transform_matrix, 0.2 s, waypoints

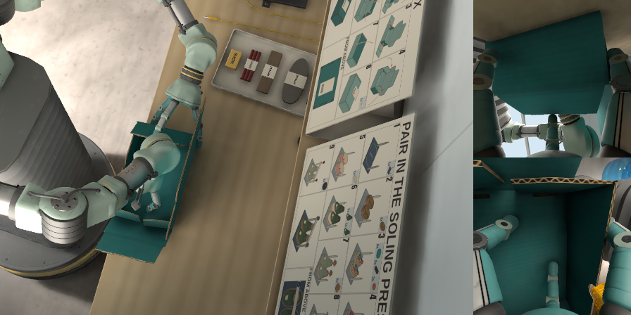R 443 -8 28, -30 -22 -93, -88 44 18, 99, tips 0 -59 146, 50 30 146, -46 28 146. L 480 161 77, -7 -87 -50, 94 10 -31, 142, tips 0 84 146, 71 -41 146, -72 -40 146. Base. Camera 804 -390 1593, -8 34 -94, 94 33 4
right matrix: -0.367 -0.880 -0.301 0.443 -0.871 0.439 -0.222 -0.008 0.327 0.181 -0.927 0.028; gripper: 0.099; thumb: 0.000 -0.059 0.146; index: 0.050 0.030 0.146; middle: -0.046 0.028 0.146
left matrix: -0.320 0.945 -0.070 0.480 0.491 0.102 -0.865 0.161 -0.810 -0.311 -0.497 0.077; gripper: 0.142; thumb: 0.000 0.084 0.146; index: 0.071 -0.041 0.146; middle: -0.072 -0.040 0.146
base: 0.000 0.000 0.000

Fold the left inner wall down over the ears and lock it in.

right matrix: -0.345 -0.871 -0.350 0.438 -0.876 0.432 -0.213 -0.010 0.337 0.233 -0.912 0.016; gripper: 0.100; thumb: 0.000 -0.060 0.147; index: 0.049 0.029 0.146; middle: -0.048 0.028 0.147
left matrix: -0.311 0.948 -0.073 0.478 0.496 0.096 -0.863 0.160 -0.811 -0.304 -0.500 0.077; gripper: 0.134; thumb: 0.000 0.079 0.148; middle: -0.069 -0.040 0.147
